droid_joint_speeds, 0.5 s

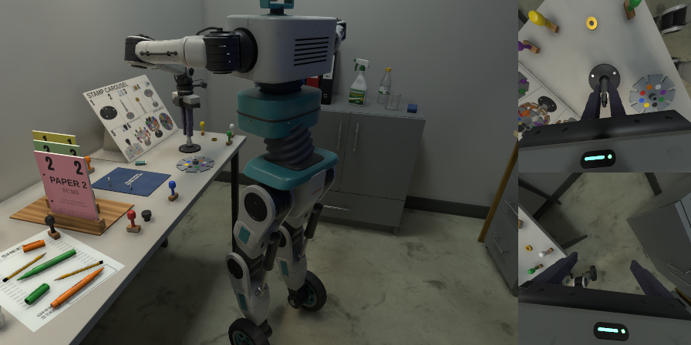R joints 105 70 -109 94 -85 85 -140, 456 -428 955, 0 0 -100, -30 -95 0, 128. L joints 87 15 -107 80 90 -72 -25, 490 53 836, 0 1 -100, -100 1 0, 18. Torso joints 389. Base. Camera -627 837 1313, 60 -67 -44, -74 -68 2

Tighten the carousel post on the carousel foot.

[0.01, 0.00, 0.00, 0.01, 0.00, 0.01, 0.00, 0.00, 0.00, 0.02, 0.02, 0.04, -0.03, 0.01, -1.87, 0.94, -0.002, 0.000, 0.000, 0.000]
